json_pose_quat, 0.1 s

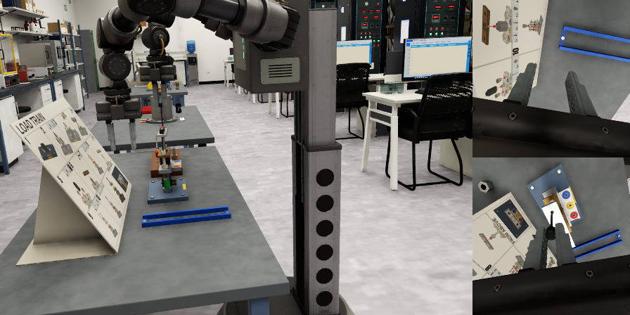R 401 -37 1062, 1 -1 -100, -97 24 -1, 13. L 499 263 991, 0 0 -100, -100 2 0, 42. Base. Camera 351 1436 1242, -13 -96 -25, -99 14 -5
{"right": {"position": [0.401, -0.037, 1.062], "rotation": [0.000, 0.618, -0.786, 0.007], "gripper": 0.013}, "left": {"position": [0.499, 0.263, 0.991], "rotation": [0.000, 0.699, -0.715, 0.002], "gripper": 0.042}, "base": [0.000, 0.000, 0.000]}

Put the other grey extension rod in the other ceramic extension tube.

{"right": {"position": [0.401, -0.037, 1.032], "rotation": [0.001, 0.618, -0.786, 0.007], "gripper": 0.000}, "left": {"position": [0.500, 0.264, 0.991]}}
